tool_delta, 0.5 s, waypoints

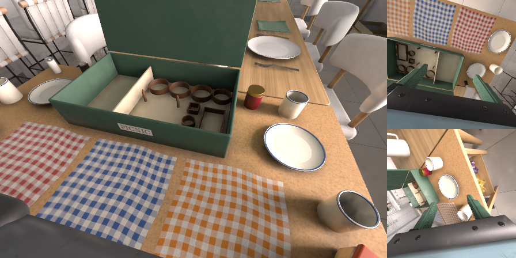R 460 190 186, -54 77 33, 67 63 -39, 72. L -320 6 317, 0 100 0, -97 0 24, 110. Base. Head 14 50. Camera 392, 0 77 64, 100 0 0

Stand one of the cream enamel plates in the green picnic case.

R492502591515491490467 B500500500 E500501
